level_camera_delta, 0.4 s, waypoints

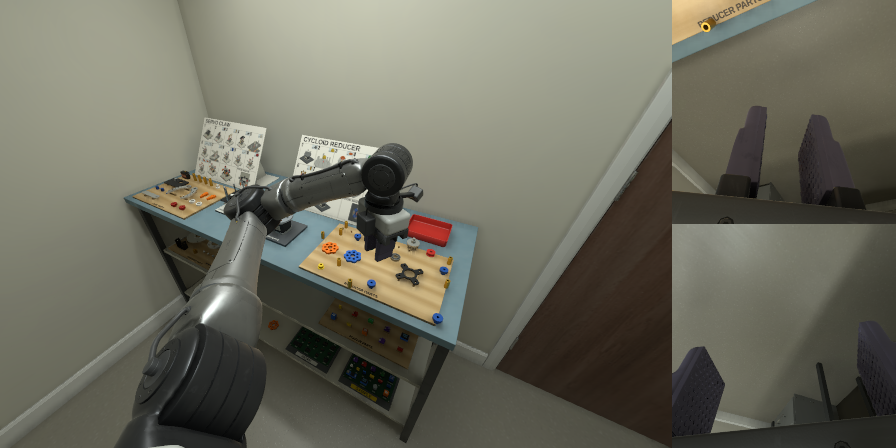R 261 289 -490, 0 100 0, 10 0 -99, 94. L 88 347 409, 0 100 0, 48 0 -88, 26. Base. Head 84 35. Camera 582, 0 57 82, 100 0 0

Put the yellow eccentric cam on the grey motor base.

R500500500 L415588613500462500500 B500500500
